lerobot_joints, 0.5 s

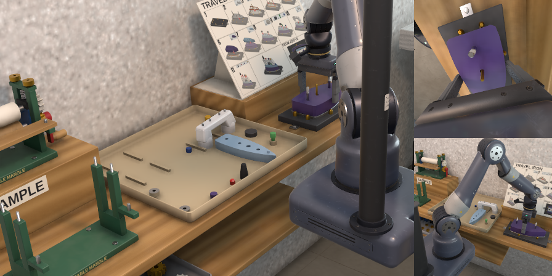R joints 37 39 87 0 54 -132, 425 -280 60, 0 0 -100, 100 9 -1, 101. Torso joints 512. Base. Camera -758 1189 850, 68 -59 -44, -68 -73 -8
{"j1.pos": 37.4, "j2.pos": 39.4, "j3.pos": 87.0, "j4.pos": -0.3, "j5.pos": 53.7, "j6.pos": -132.3, "grip.pos": 92, "t1.pos": 511.6, "forward.pos": 0.0, "left.pos": 0.0, "turn_left.pos": 0.0}

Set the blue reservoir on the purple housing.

{"j1.pos": 37.3, "j2.pos": 37.4, "j3.pos": 86.6, "j4.pos": -0.2, "j5.pos": 55.9, "j6.pos": -132.3, "grip.pos": 96, "t1.pos": 511.7, "forward.pos": -0.1, "left.pos": 0.0, "turn_left.pos": 0.0}
